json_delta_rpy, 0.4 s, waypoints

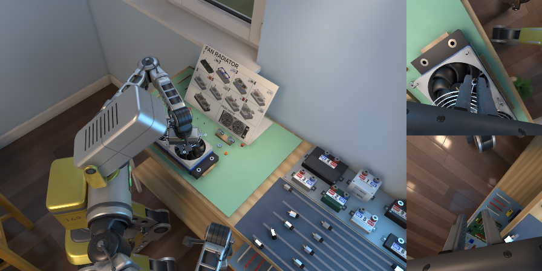R 339 -247 912, 0 0 -100, 10 99 0, 27. L 305 198 901, -1 1 -100, -99 17 1, 10. Base. Camera 242 -535 1938, 12 60 -79, 98 -18 0

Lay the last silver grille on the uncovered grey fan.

{"right": {"position": {"x": -0.4, "y": -0.8, "z": -0.2}, "rotation": {"roll": 0.1, "pitch": 0.0, "yaw": 0.0}}, "left": {"position": {"x": 13.9, "y": -41.3, "z": -6.1}, "rotation": {"roll": -0.2, "pitch": 0.0, "yaw": 0.0}, "grip": 0.00}}
